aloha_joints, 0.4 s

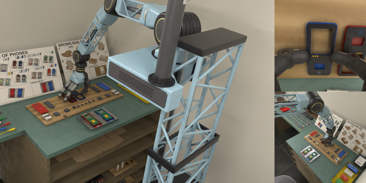R joints 17 89 14 64 -23 29 -87, 805 -107 17, 1 5 -100, 0 100 5, 40, tips 0 -33 158, 30 119 161, 0 30 160, -30 119 162. Torso joints 850. Camera -554 894 1022, 57 -67 -49, -70 -70 13
[0.300, 1.560, 0.241, 1.113, -0.404, 0.513, -1.514, 0.26, 0.000, -0.033, 0.158, 0.030, 0.119, 0.161, 0.000, 0.030, 0.160, -0.030, 0.119, 0.162, 0.850]

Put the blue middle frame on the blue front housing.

[0.309, 1.471, 0.225, 1.260, -0.409, 0.455, -1.488, 0.24, 0.000, -0.032, 0.158, 0.030, 0.118, 0.162, 0.000, 0.028, 0.160, -0.030, 0.118, 0.162, 0.850]
